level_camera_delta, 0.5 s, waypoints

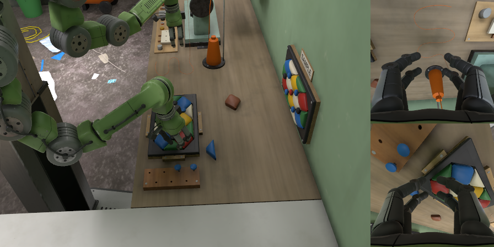R -80 842 831, 15 97 18, -75 -1 66, 20, tips 18 -19 146, 18 16 146, -18 17 146, -18 -17 146. L -83 775 1393, 7 99 7, -1 -7 100, 46, tips 18 31 146, 18 -31 147, -18 -31 146, -18 31 146. Base. Camera 1704, -4 68 73, 100 6 0

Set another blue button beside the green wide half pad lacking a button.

R507505431500477499511t500496501i500506500m500506500r500494501 L500500500500500500499t500500500i500500500m500501500r500500500 B500500500
